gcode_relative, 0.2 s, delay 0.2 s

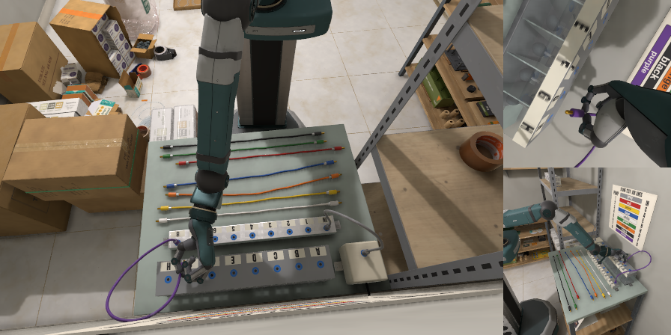R 835 -200 160, 61 -74 -29, 77 64 0, 0, tips 16 40 106, 26 54 106, 6 45 63. Base. Camera 884 -10 827, -44 -3 -90, -1 100 -3

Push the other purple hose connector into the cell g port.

G91 G1 X0.6 Y-0.3 Z0.1
